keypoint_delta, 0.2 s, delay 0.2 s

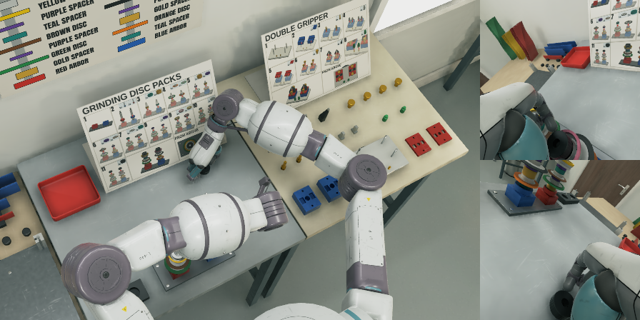R 70 1673 880, -1 100 0, -64 -1 -77, 28, tips 24 24 133, 24 92 135, 8 54 92. L 100 1525 601, 1 100 0, 100 -1 0, 27, tips 24 -25 133, 25 -91 135, 9 -55 93. Base. Camera 1676, 10 87 48, 99 -11 0

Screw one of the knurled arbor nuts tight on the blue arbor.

R500500500497501497502501504m500500500 L500502501496499499505499499t500498500i500502500m500500500 B500500500
